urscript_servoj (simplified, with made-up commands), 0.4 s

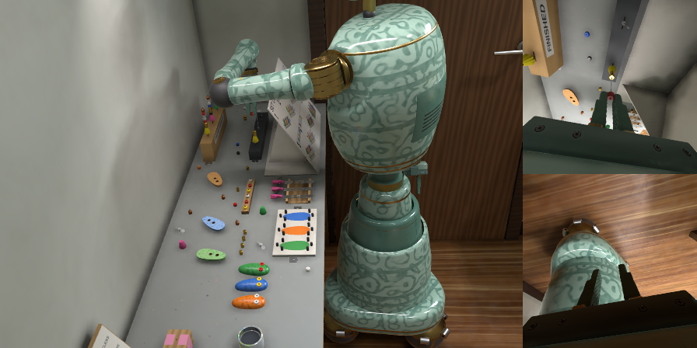R joints 6 35 -78 44 -81 27 -157, 53 -325 470, -23 30 -93, -80 -60 1, 30. L joints 85 30 -83 98 135 -137 65, 450 161 974, -15 22 -97, -82 -57 0, 11. Torso joints 341. Base. Camera -776 1351 1866, 59 -58 -56, -75 -66 -11
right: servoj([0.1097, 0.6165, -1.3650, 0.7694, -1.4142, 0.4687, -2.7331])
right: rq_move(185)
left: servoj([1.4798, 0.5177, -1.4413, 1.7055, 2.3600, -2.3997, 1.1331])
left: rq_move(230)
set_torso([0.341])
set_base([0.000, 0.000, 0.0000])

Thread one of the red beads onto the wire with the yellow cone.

right: servoj([0.1097, 0.6168, -1.3654, 0.7701, -1.4146, 0.4684, -2.7322])
left: servoj([1.4647, 0.5330, -1.4414, 1.7250, 2.3450, -2.3912, 1.1313])
left: rq_move(254)
set_base([0.000, 0.000, 0.0001])
